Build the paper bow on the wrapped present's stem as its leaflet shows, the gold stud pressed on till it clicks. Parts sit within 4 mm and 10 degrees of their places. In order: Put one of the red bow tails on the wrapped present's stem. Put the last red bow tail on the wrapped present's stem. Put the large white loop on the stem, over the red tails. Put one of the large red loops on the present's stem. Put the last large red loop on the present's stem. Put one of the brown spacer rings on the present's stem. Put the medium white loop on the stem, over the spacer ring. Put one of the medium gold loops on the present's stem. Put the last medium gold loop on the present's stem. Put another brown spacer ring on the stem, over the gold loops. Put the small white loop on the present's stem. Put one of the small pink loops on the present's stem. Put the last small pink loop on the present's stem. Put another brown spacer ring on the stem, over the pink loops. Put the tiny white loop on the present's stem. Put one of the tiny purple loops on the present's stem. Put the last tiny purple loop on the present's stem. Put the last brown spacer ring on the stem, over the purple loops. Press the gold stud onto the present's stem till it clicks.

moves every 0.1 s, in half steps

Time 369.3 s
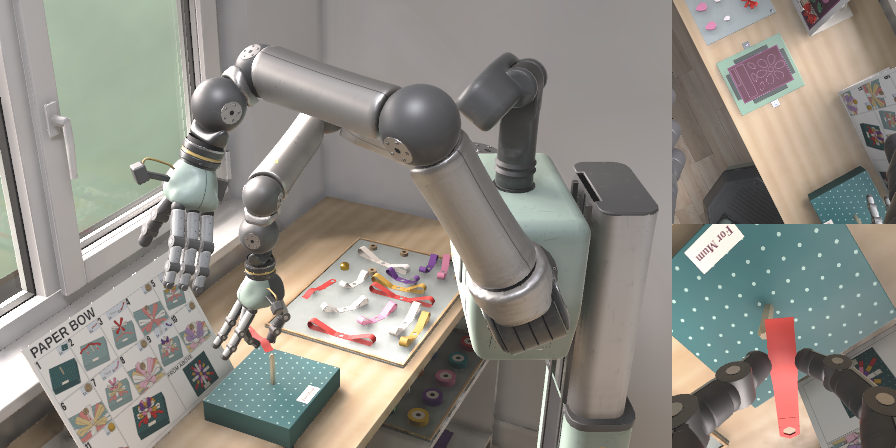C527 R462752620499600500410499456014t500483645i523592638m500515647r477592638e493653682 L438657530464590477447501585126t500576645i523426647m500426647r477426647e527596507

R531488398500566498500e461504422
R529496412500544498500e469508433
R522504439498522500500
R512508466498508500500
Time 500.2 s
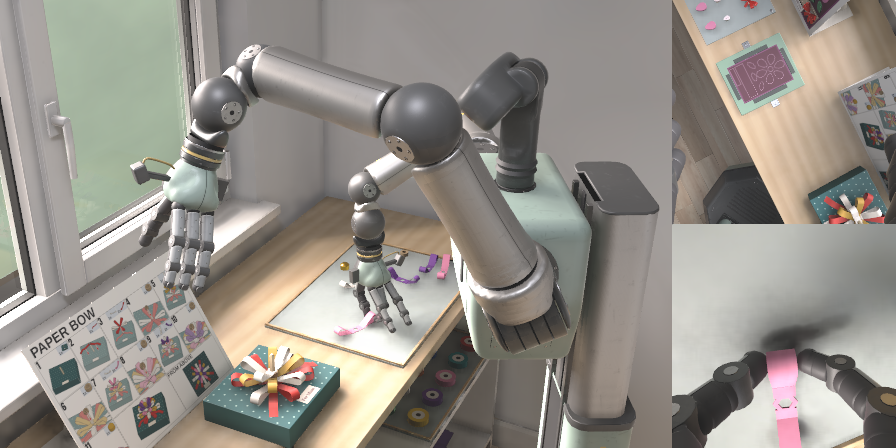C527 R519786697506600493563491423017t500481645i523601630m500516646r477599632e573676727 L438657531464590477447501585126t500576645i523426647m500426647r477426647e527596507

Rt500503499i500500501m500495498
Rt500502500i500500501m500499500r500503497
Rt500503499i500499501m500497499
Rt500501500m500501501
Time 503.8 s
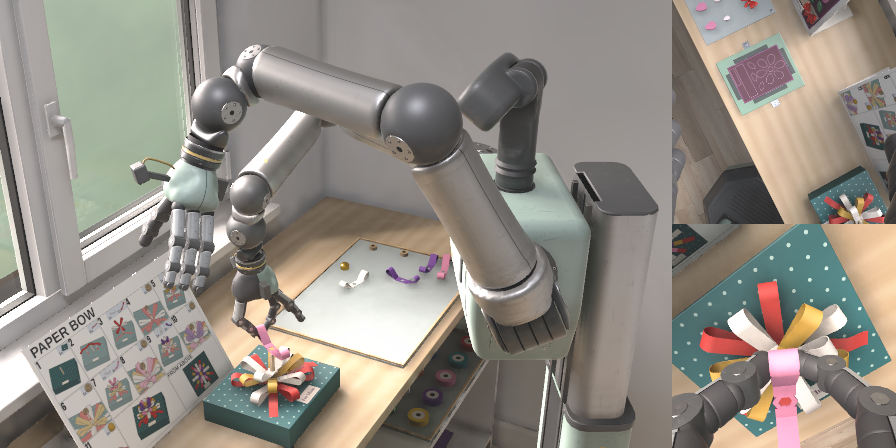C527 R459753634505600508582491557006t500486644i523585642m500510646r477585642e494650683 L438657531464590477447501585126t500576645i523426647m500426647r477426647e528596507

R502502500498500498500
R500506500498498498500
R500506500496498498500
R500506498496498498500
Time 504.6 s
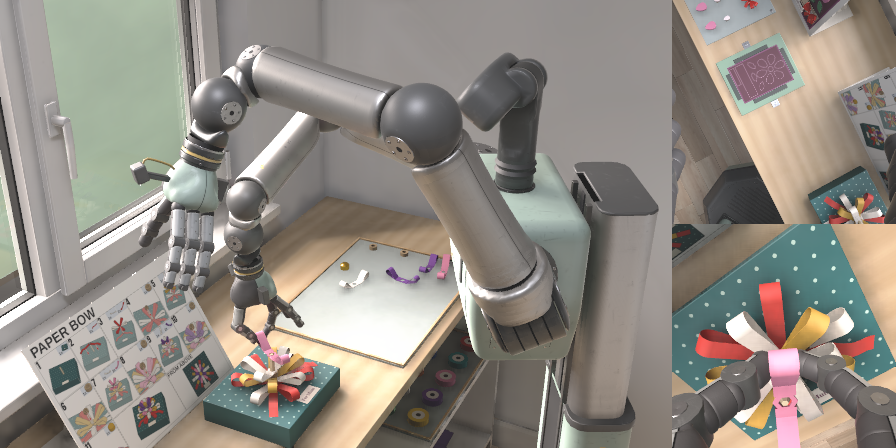C527 R459757634508600505580491559006t500486644i523585642m500510646r477585642e494652683 L438657530464591477447501585126t500576645i523426647m500426647r477426647e528596507

R502510500
R502508500
R502504500
hold
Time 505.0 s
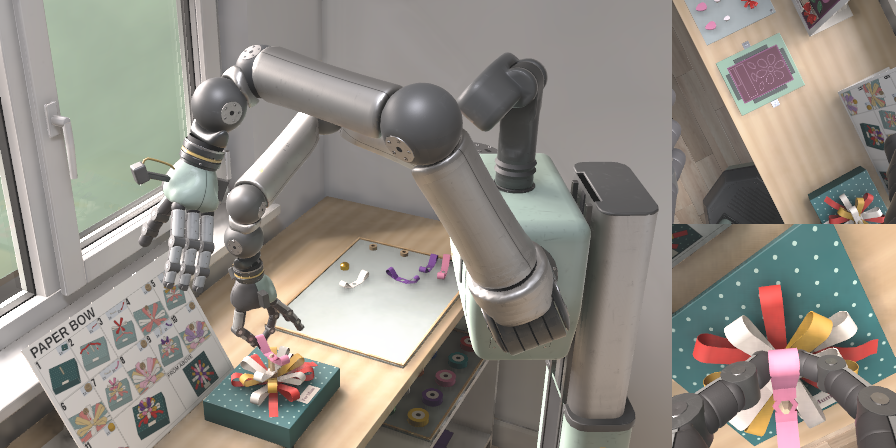C527 R458759634508600505580491559006t500486644i523585642m500510646r477585642e494654683 L438657530464591477447501585126t500576645i523426647m500426647r477426647e528596507

hold
Rt500503499m500496498
Rt500501500m500499500
R502500500t500499500m500501500
hold
Rt500499500m500501500
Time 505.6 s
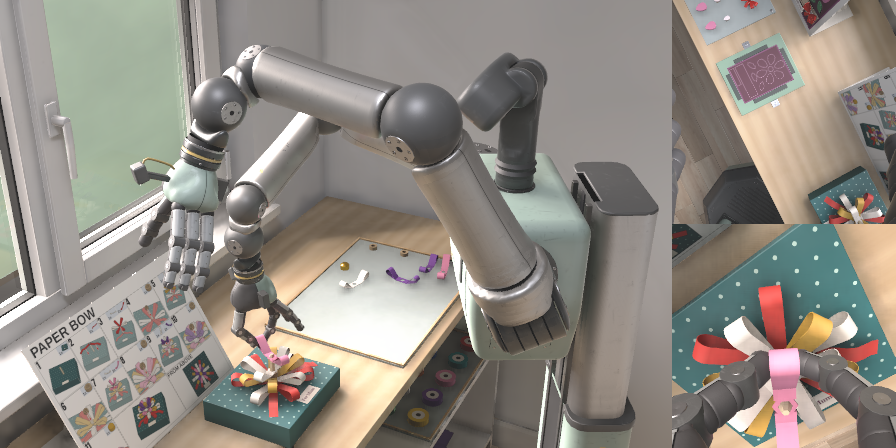C527 R458760634508600505580491559008t500485644i523585642m500511646r477585642e494654683 L438657530464591477447501585126t500576645i523426647m500426647r477426647e528596507

Rt500499500m500501500
Rt500496500m500503500
Rt500492500i500506496m500509500r500506496
Rt500489500i500512492m500513500r500512492
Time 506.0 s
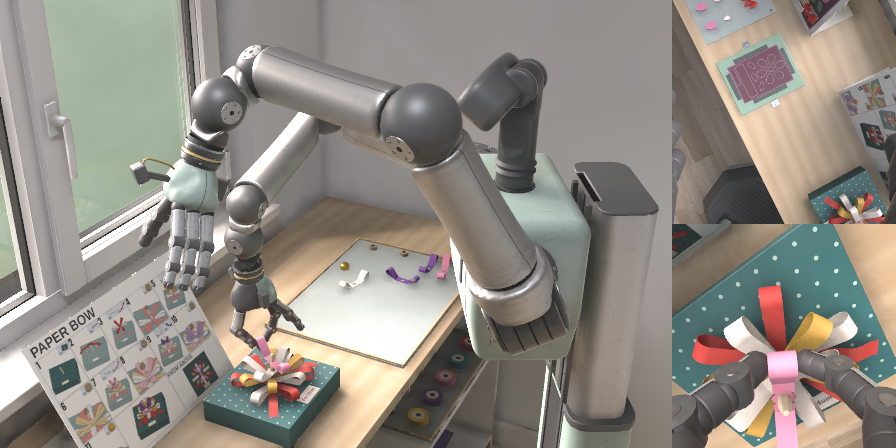C527 R458760634508600505580491559018t500481645i523587640m500517646r477587640e494654683 L438657530464591477447501585126t500576645i523426647m500426647r477426647e528596507

Rt500490500i500513491m500512500r500513491
Ri500511492r500511492
Ri500507494r500507494
Ri500505496r500505496
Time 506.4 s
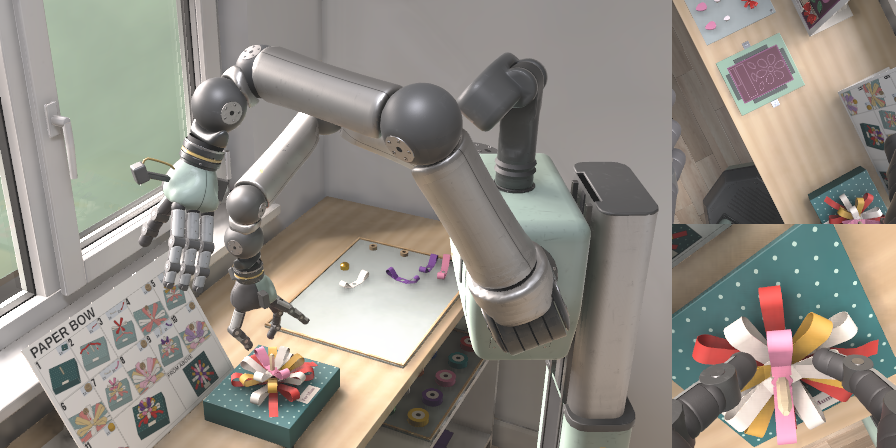C527 R458760634508600505580491559036t500473645i523600631m500526646r477600631e494654683 L438657530464591477447501585126t500576645i523426647m500426647r477426647e528596507

R502502498
R502508498
R502518500
R502524500
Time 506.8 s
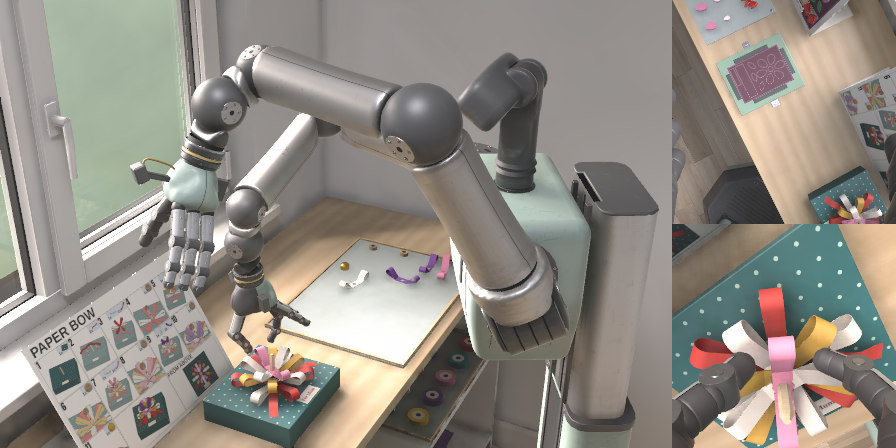C527 R459763634508600505580491559037t500472645i523603629m500526646r477603629e493655683 L438657530464591477447501585126t500576645i523426647m500426647r477426647e528596507

R502524500
R502516500
R502494500
R503474506
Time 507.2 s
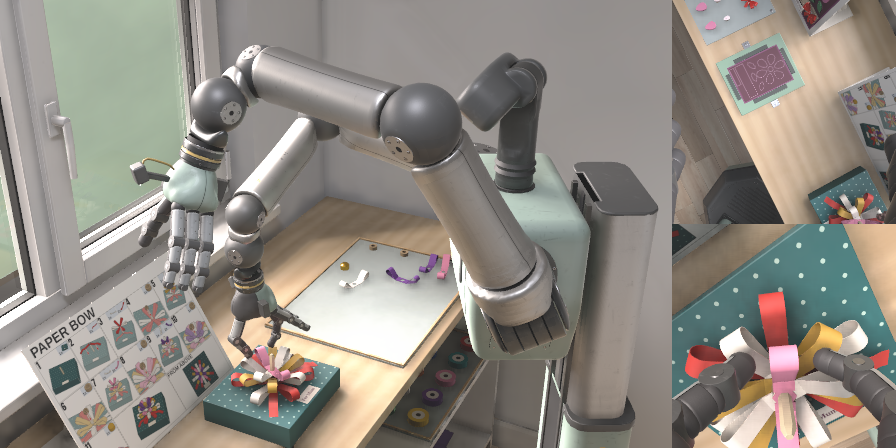C527 R458765634508600505580491559037t500472645i523603629m500526646r477602629e492657682 L438657530464591477447501585126t500576645i523426647m500426647r477426647e528596507

R506462534500504500500
R507464566500510500500e535476546
R513476597500528500500
R517488619500550500500
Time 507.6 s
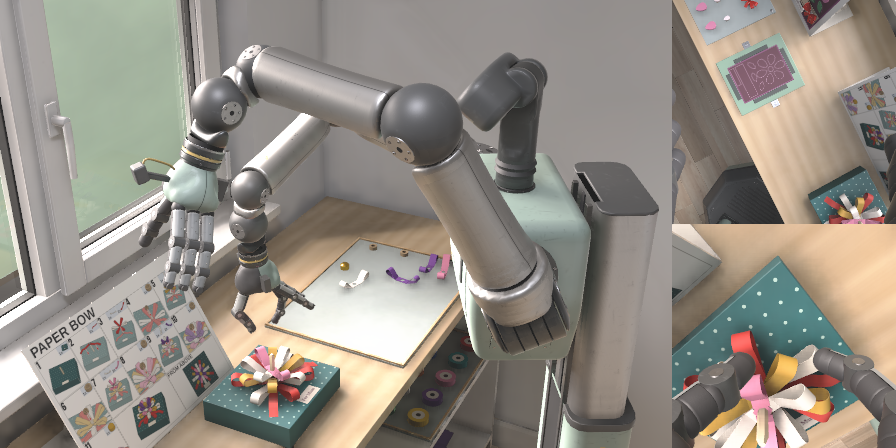C527 R460758650508600504589491546037t500472645i523603629m500526646r477602629e500653692 L438657530464591477447501585126t500576645i523426647m500426647r477426647e528596507

R523496622500570498500
R527500616500582498500
R532504611502588498500e573518564
R535506605502588500500
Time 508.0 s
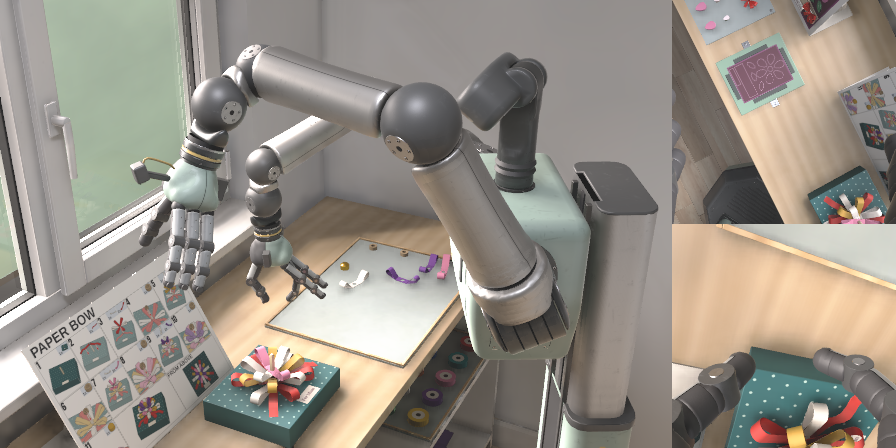C527 R466759676509600498599491486037t500472645i523603629m500526646r477602629e517657710 L438657531464591477447501585126t500576645i523426647m500426647r477426647e528596507

R539512598502586500500
R545524600502590498500
R553534595500590498500
R556538589500588500500
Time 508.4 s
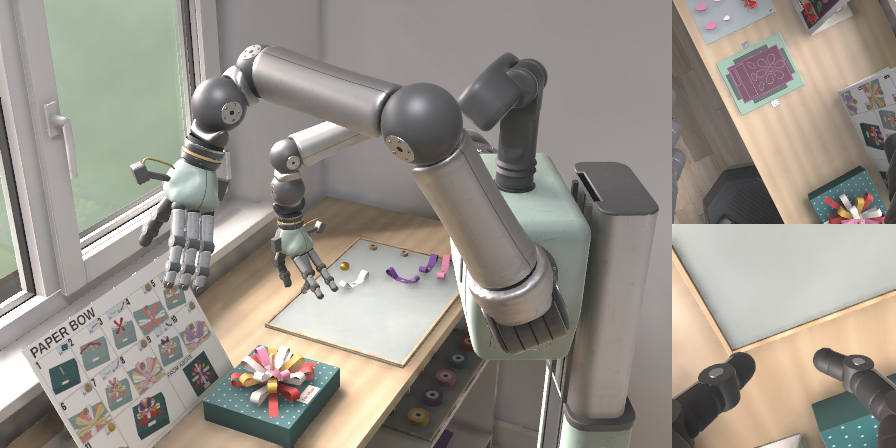C527 R476765697506600492568491427037t500472645i523603629m500526646r477602629e536665721 L438657531464591477447501585126t500576645i523426647m500426647r477426647e528596507

R562530586502588500500
R567520583502588498500
R575510580500586498500
R581504576500586500500
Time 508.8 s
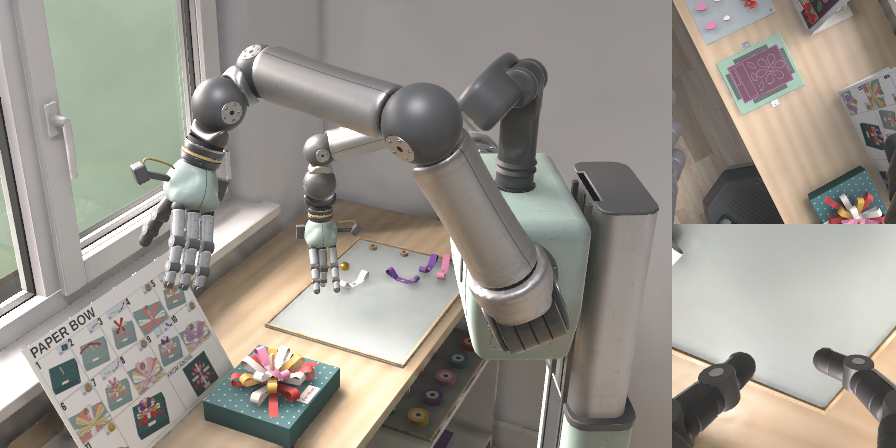C527 R491769715500600491508491401037t500472645i523603629m500526646r477602629e557674726 L438657531464591477447501585126t500576645i523426647m500426647r477426647e528596507

R586500573500588500500e609526504
R590500567500586498500e602508495
R595500562502588498500e596490492
R596498554502588498500e595478484
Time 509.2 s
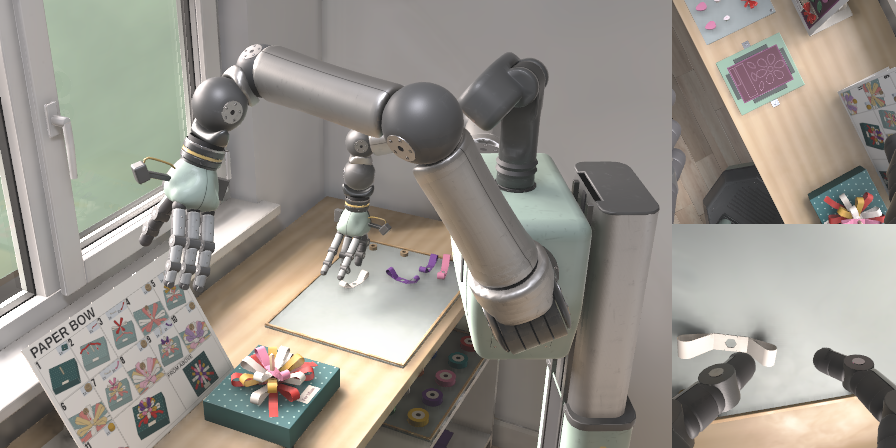C527 R508770728495600492452490413037t500472645i523603629m500526646r477602629e581676726 L439656531464590477447501585126t500576645i523426647m500426647r477426647e528596507

R602500551500588498500e594480478
R601502543500586500500e590494474
R605506537500586500500e591506466
R610510534500588500500e592510458
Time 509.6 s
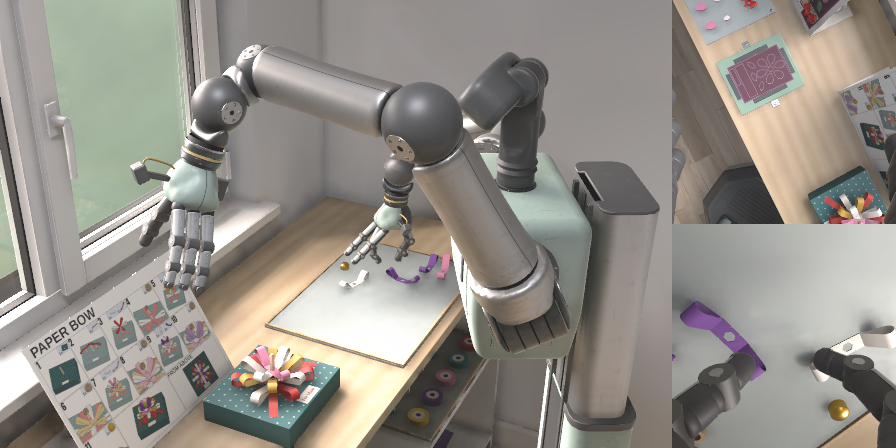C527 R533771739491600497405491470037t500472645i523603629m500526646r477602629e602674719 L438657531464591477447501585126t500576645i523426647m500426647r477426647e527596507

R614512530500584500500e586510455
R613516526500576500500e581510449
R609520520500556500500e567510452
R592520514500534500500
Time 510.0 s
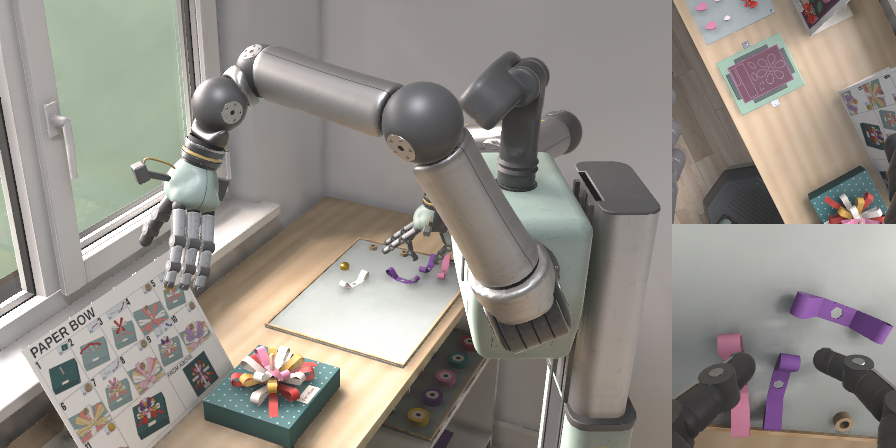C527 R554775744491600501402491515037t500472645i523603629m500526646r477602629e620677709 L439656531464591477447501585126t500576645i523426647m500426647r477426647e527596507

R567520509500518500500
R539516506
R516508502
hold
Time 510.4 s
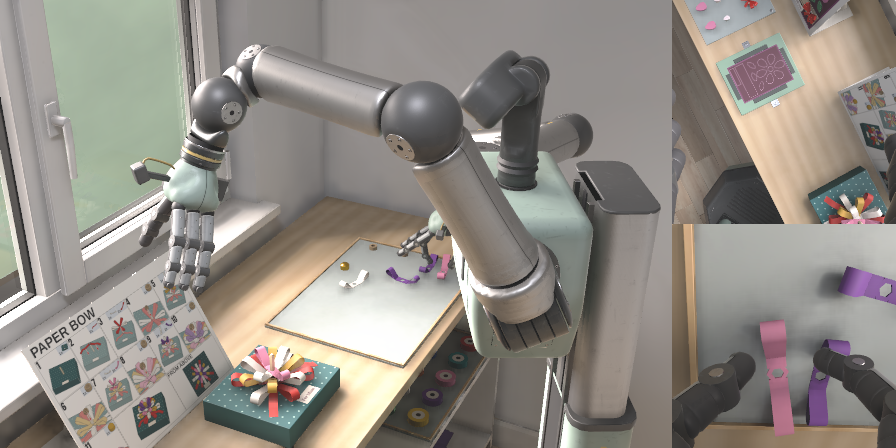C527 R563779746491600502403491523037t500472645i523603629m500526646r477602629e625677705 L438657531464591477447501585126t500576645i523426647m500426647r477426647e527596507

hold
hold
R501498494t500501500m500499500
R503500490t500504500m500496500
R503510488
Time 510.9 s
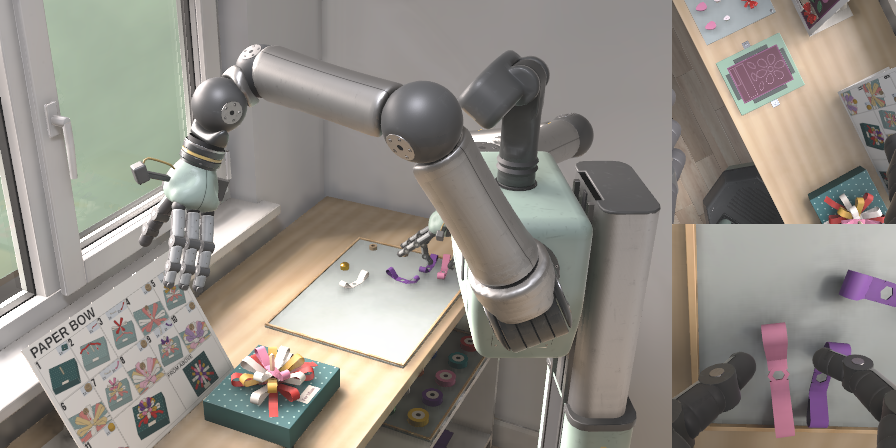C527 R564779745491600502403491523035t500473645i523603629m500525646r477602629e625677704 L438657531464590477447501585126t500576645i523426647m500426647r477426647e527596507

R503520488t500500501m500500501
R503526492t500505499i500499501m500492498r500499501
R502526496t500501500i500500499m500499500r500500499
R500520498t500505499i500499500m500494499r500499500
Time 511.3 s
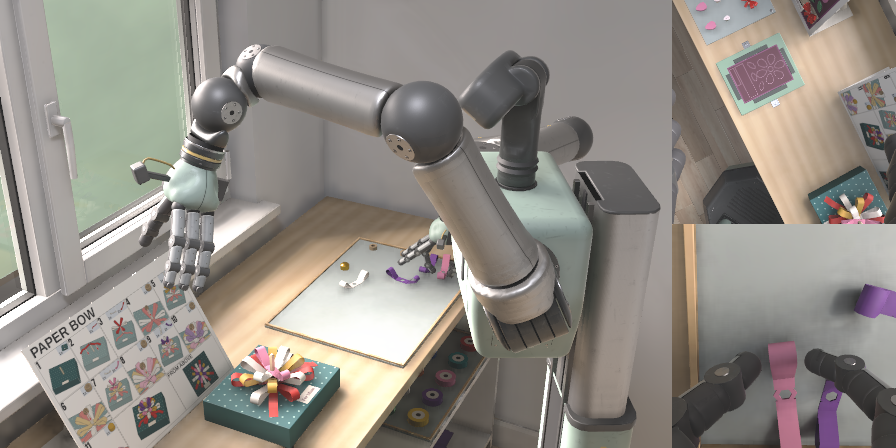C527 R564784744491600502403491523026t500477644i523602630m500520645r477602630e625679704 L438657531464591477447501585126t500576645i523426647m500426647r477426647e527596507

R502512498t500500501i500501499m500502501r500501499
hold
Ri500503498
Rt500499500i500504497
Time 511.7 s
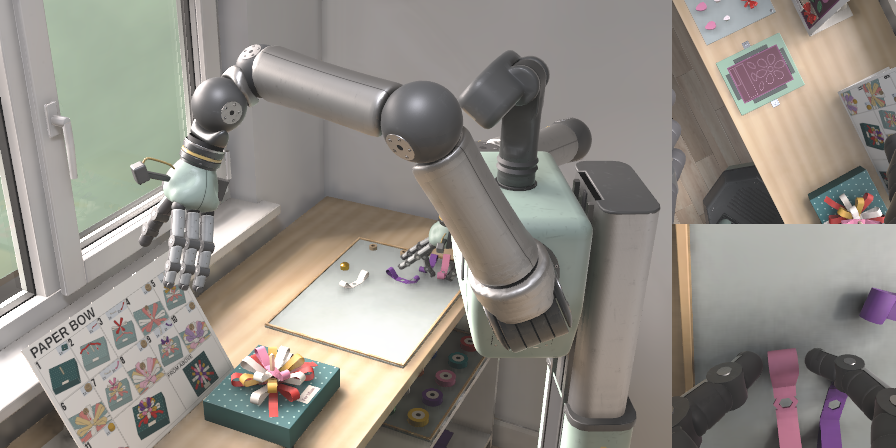C527 R564786743491600502403491523027t500477645i523601631m500521646r477603629e625679705 L438657531464591477447501585126t500576645i523426647m500426647r477426647e527596507

Ri500502498
Rt500503499m500499500
Rt500506500m500496500
Rt500505500
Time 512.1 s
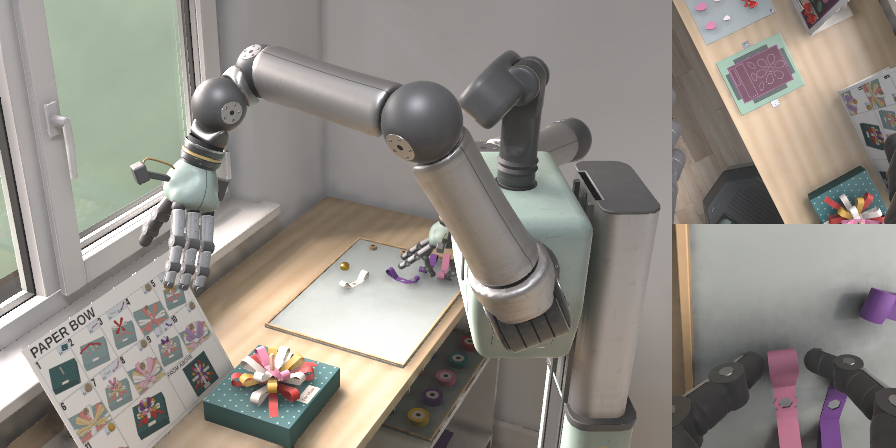C527 R564786744491600502403491523023t500480645i523601631m500520646r477603629e625679705 L438657531464591477447501585126t500576645i523426647m500426647r477426647e527596507

Rt500505500m500496500
Rt500504500m500496500
Rt500502499i500502498m500498499
Rt500505499i500500499m500493498r500496503
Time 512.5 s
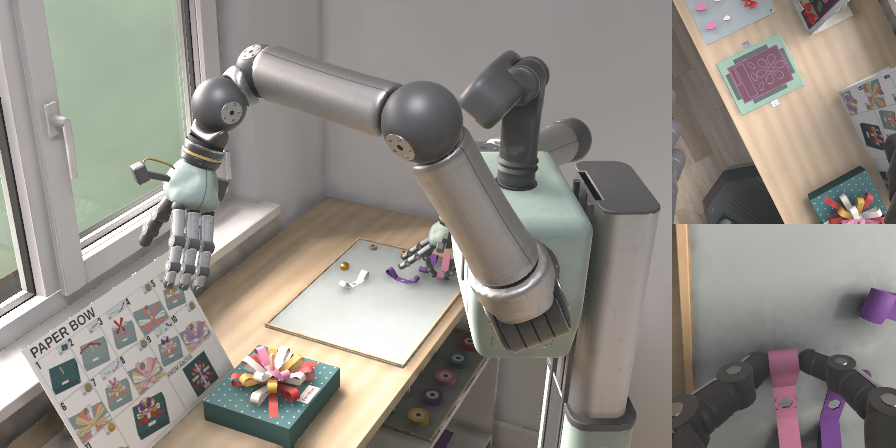C527 R564786743491600502403491523015t500483645i523600631m500516646r477603629e625679705 L438657531464590477447501585126t500576645i523426647m500426647r477426647e527596507

Rt500501500i500502498m500498500r500499500
Rt500502500m500498500r500500501
Rt500505498i500502499m500494498r500498502
Rt500508497i500497502m500489496r500496504
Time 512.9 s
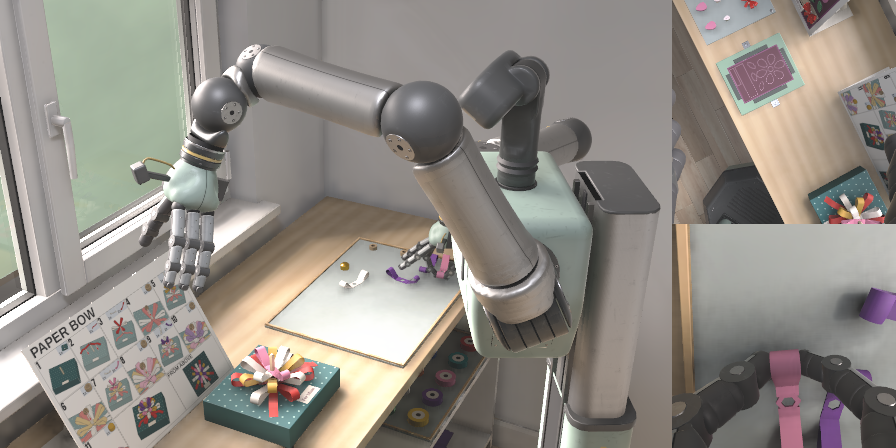C527 R564786744491600502403491523008t500486644i523599632m500512645r477600631e625679705 L438657531464590477447501585126t500576645i523426647m500426647r477426647e527596507

Ri500494505r500494505
Rt500505499i500494505m500493498r500494505
Rt500504499i500493505m500495498r500494505
Rt500501500i500496503m500498500r500493505
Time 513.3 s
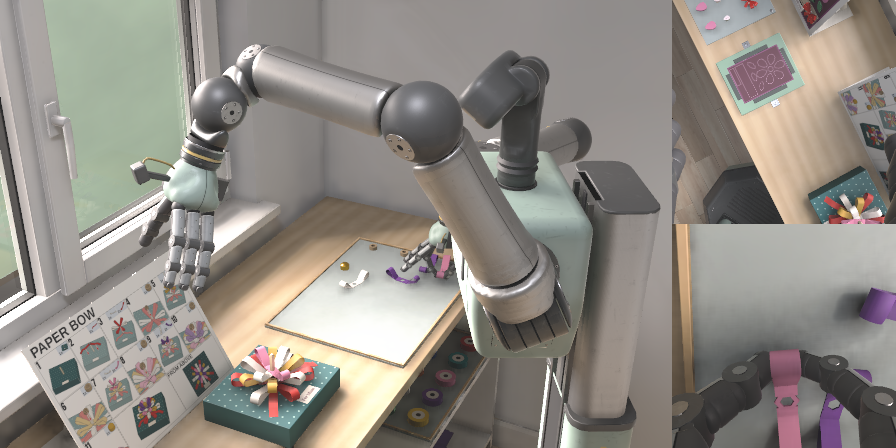C527 R564786743491600502403491523006t500487644i523591638m500511645r477594637e625679705 L438657531464590477447501585126t500576645i523426647m500426647r477426647e527596507

Ri500500499m500499500r500496503
Ri500501499r500501499
Ri500502498r500502499
Ri500498501r500502498
hold
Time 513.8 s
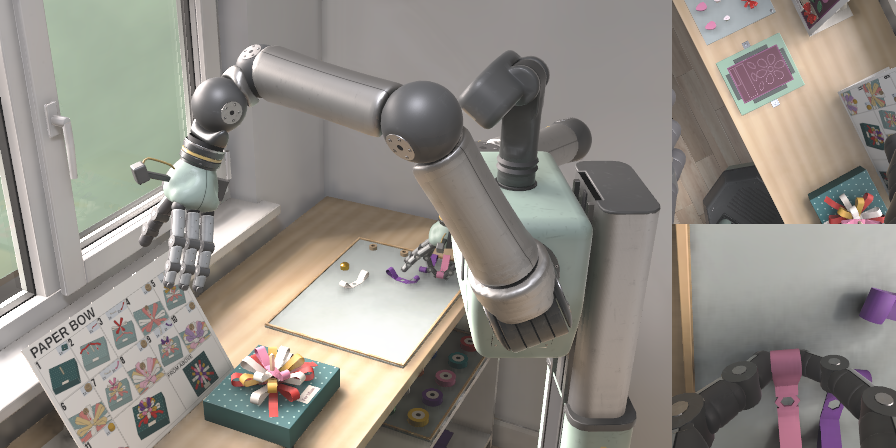C527 R564786743491600502403491523007t500487644i523592638m500512646r477593637e625679705 L438657531464591477447501585126t500576645i523426647m500426647r477426647e527596507

R502484498e504500498
R496468498t500501500i500501500r500498501e504496498
R469454493
R436446485500496500500
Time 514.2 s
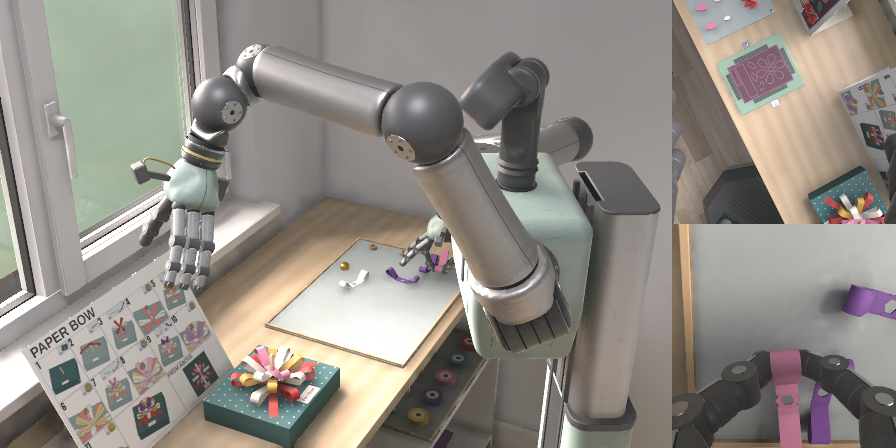C527 R563782743491600502403491523008t500487644i523591638m500512646r477592637e625678705 L439657531464590477447501585126t500576645i523426647m500426647r477426647e527596507

R403452476500484500500t500502499i500501499m500497499
R382460469500472500500i500502498
R377470459500460498500e412476558
R380476451500452500500i500499500
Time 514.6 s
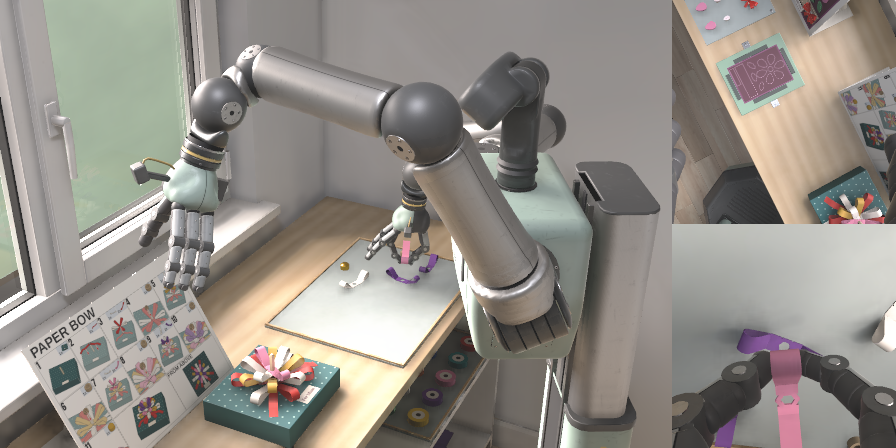C527 R537772737491600501400491503007t500487644i523593637m500512646r477591638e610674716 L438657531464590477447501585126t500576645i523426647m500426647r477426647e527597507

R387482442500452500500
R386484432500450500500
R391490423500450500500
R396494417500450502500
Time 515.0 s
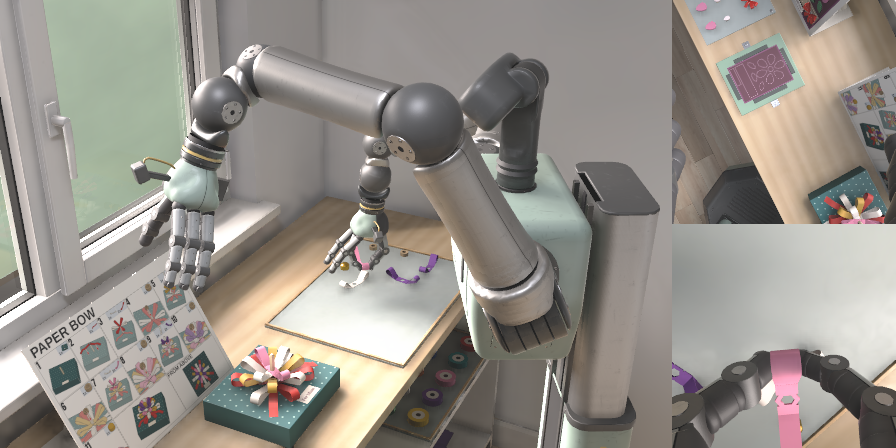C527 R512769723492600497406492467007t500487644i523591638m500512646r477591638e588673724 L439657531464590477447501585126t500576645i523426647m500426647r477426647e527597507

R407496407500450502500
R417496398500450500500
R426494391502450500500
R433488385500448502500
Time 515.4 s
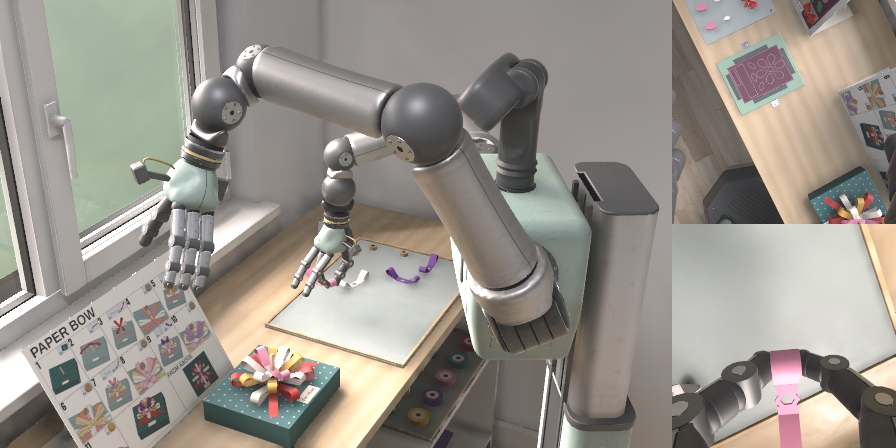C527 R493768701493600495426492434007t500487644i523591638m500512646r477591638e564674727 L438657531464590477447501585126t500576645i523426647m500426647r477426647e528597507

R447476383500450502500
R457462382500450500500e398490483 Le496500504
R465448383500452500500
R469438385500450502500
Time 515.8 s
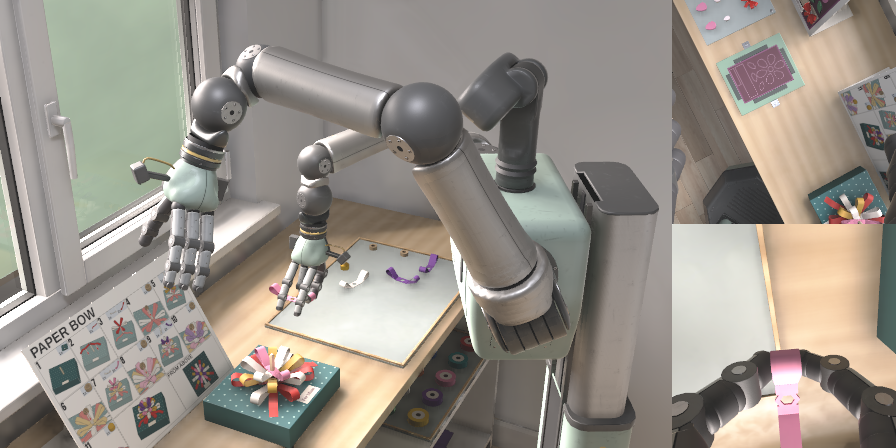C527 R482761676495600493455492411007t500487644i523591638m500512646r477591638e543672724 L438657531464590477447501585126t500576645i523426647m500426647r477426647e528596507

R479450378500450500500e399464463
R482462369498450500500e392438447
R488476369500452500500e390432433
R494488372500458500500e395452423
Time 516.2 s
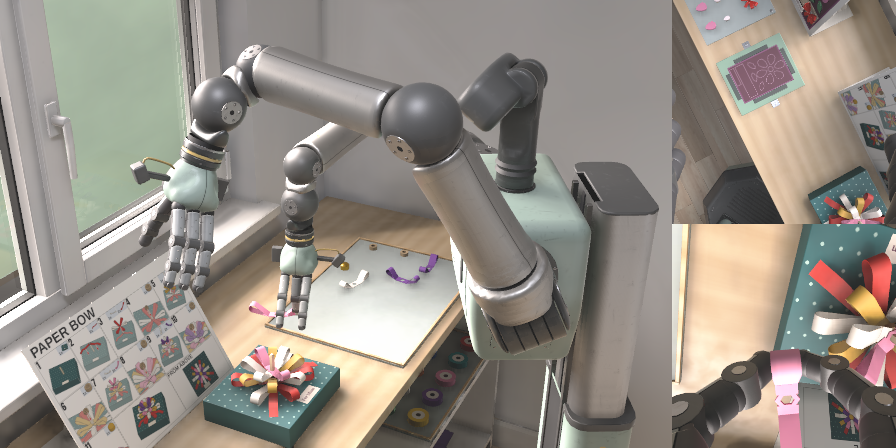C527 R478752649498600493492492401007t500487644i523591638m500512646r477591638e520661712 L438657531464590477447501585126t500576645i523426647m500426647r477426647e528596507

R499496381500470500500
R503500395498480500500
R504506425498490500500
R505508457
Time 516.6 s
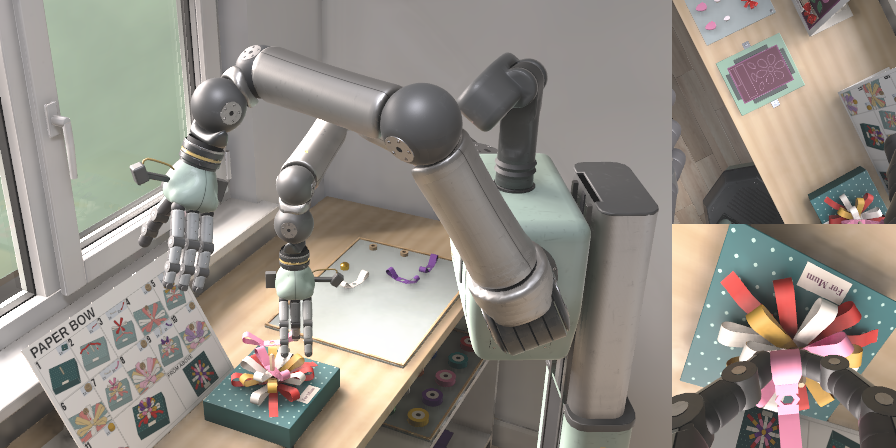C527 R478752628499600492508493401007t500487644i523591638m500512646r477591638e504658698 L438657530464591477447501585126t500576645i523426647m500426647r477426647e528596507

R502504482
R501500494498500500500
R502500500
hold
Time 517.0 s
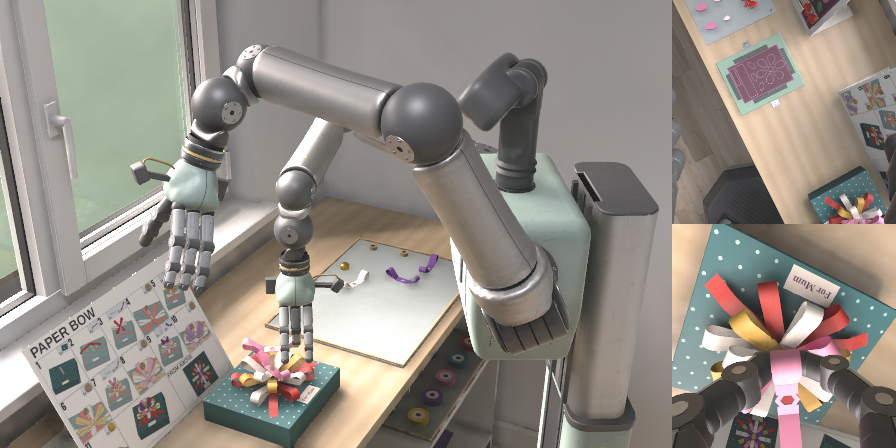C527 R478754625499600492509492401007t500487644i523591638m500512646r477591638e502658696 L438657531464590477447501585126t500576645i523426647m500426647r477426647e528596507

hold
hold
R502502500502498504500
R502506500505498506500
R502506498505498508500
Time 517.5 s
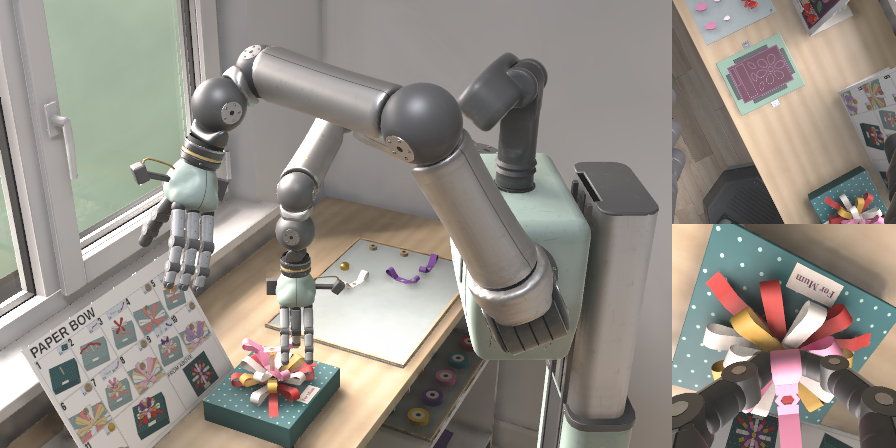C527 R478755625497600493510494401007t500487644i523591638m500512646r477591638e501658696 L438657531464591477447501585126t500576645i523426647m500426647r477426647e528596507

R502506498505498506500
R504510498502498504500
R502512500
R502512500
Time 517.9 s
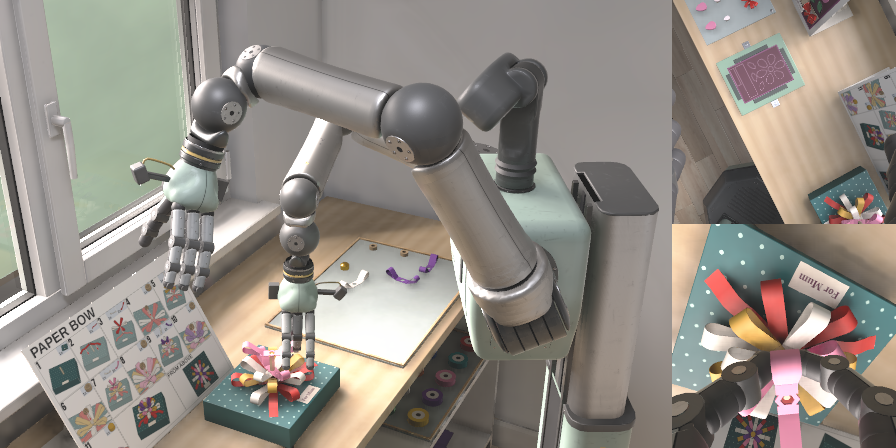C527 R478757625494600495511496401007t500487644i523591638m500512646r477591638e500659695 L438657530464591477447501585126t500576645i523426647m500426647r477426647e528596507

R502512500
R504510500
R504508500
hold
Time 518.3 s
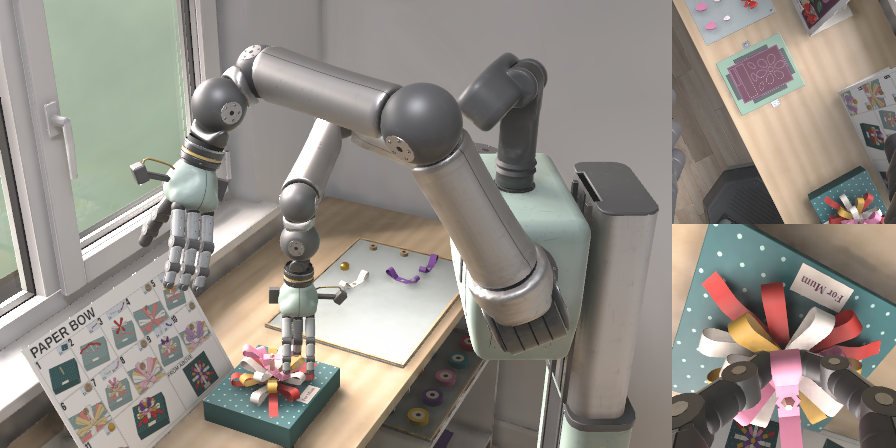C527 R478759625494600495511496401007t500487644i523591638m500512646r477591638e500661694 L438657530464591477447501585126t500576645i523426647m500426647r477426647e528596507

hold
hold
R502500500t500501500m500498499
Rt500499500m500499500
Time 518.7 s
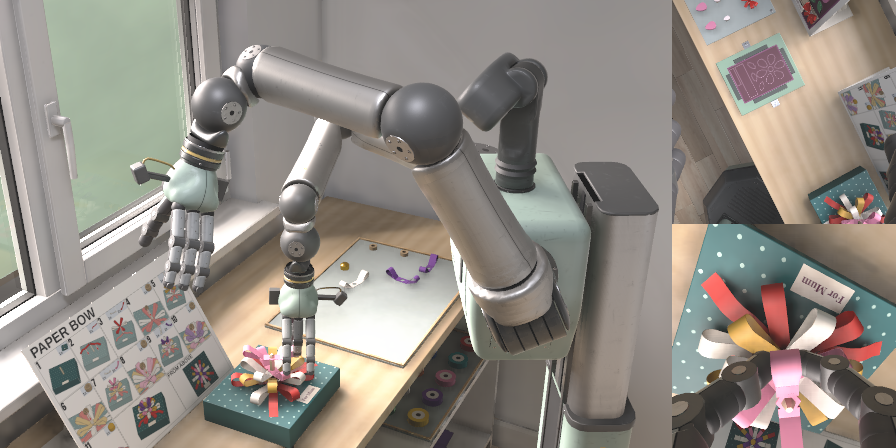C527 R478760625494600495511496401008t500487644i523591638m500512646r477591638e500661695 L438657530464591477447501585126t500576645i523426647m500426647r477426647e528596507

Rm500501500
Rt500499500
Rt500499500m500502500
Rt500498500m500502500
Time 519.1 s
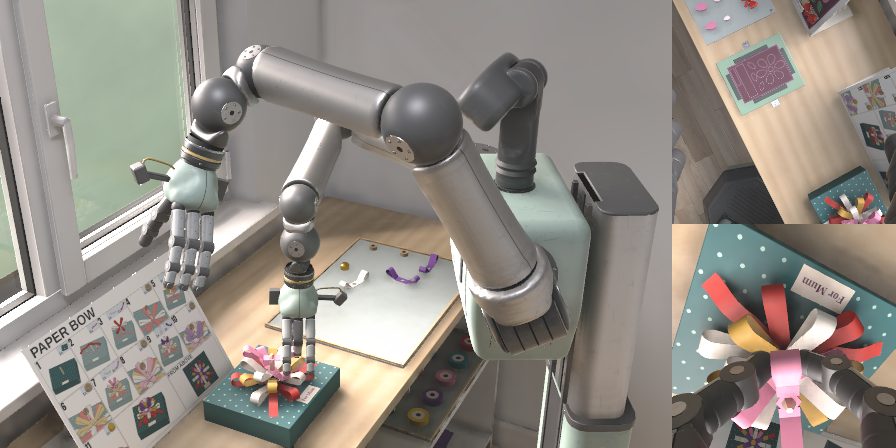C527 R478760625494600495511496401010t500485644i523591638m500513646r477591638e500661695 L438657530464591477447501585126t500576645i523426647m500426647r477426647e528596507

Rt500495500i500501500m500506500r500501500
Rt500491500i500506496m500510500r500506496
Rt500490501i500508494m500510501r500509494
Ri500508494r500508493
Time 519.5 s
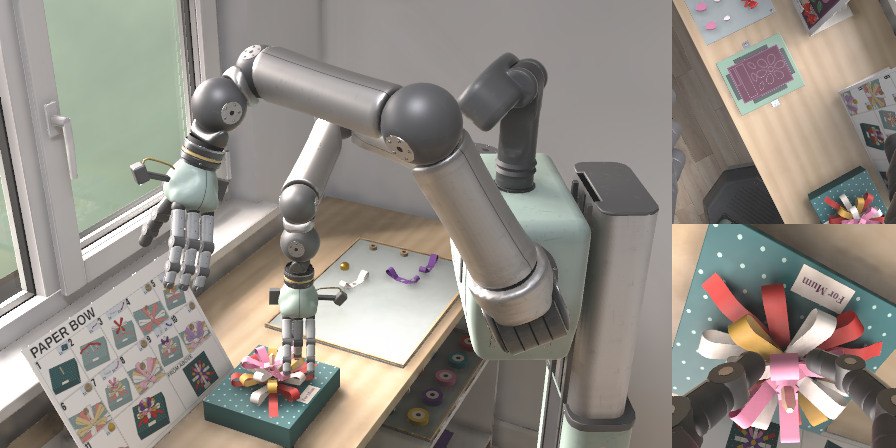C527 R478760625494600495511496401025t500479645i523595635m500521646r477595635e500661695 L438657530464591477447501585126t500576645i523426647m500426647r477426647e528596507

Rt500495500i500506495r500506495
Ri500504497r500504496
Ri500502498
hold
